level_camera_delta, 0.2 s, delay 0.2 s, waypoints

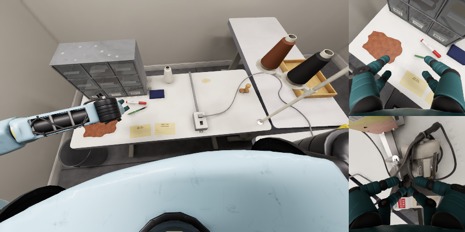R 747 567 -53, -2 100 8, -50 6 -87, 24, tips 19 -20 109, 19 20 109, -19 9 131, -19 -7 131. L -288 527 274, -35 84 41, 76 0 65, 68, tips 18 42 131, 19 -42 131, -19 -42 131, -19 42 131. Base. Head -12 65. Camera 715, 0 90 43, 100 0 0

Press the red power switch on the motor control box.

R500500499500499500500t500500500i500500500m500500500r500500500 L500500500500500500499t500501500i500500500m500500500r500501500 B500500500
